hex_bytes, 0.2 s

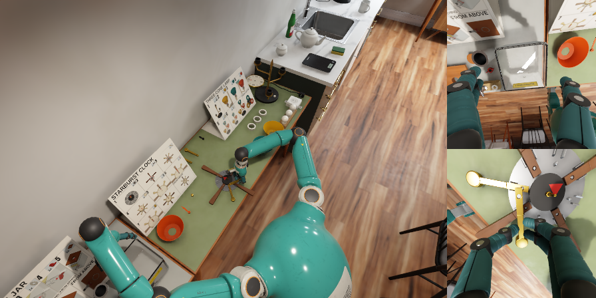R 87 1247 734, -1 100 0, -46 0 89, 5, tips 0 -12 145, 12 10 146, -12 10 146. L -402 1007 278, 0 100 0, 68 0 73, 126, tips 0 75 145, 12 -74 147, -12 -74 147. Base. Camera 1298, 0 80 60, 100 0 0

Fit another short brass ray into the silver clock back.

6788D884B80080FA19FFF800800800800800800800800800800800800800800800000800800800800800800800800800800800800
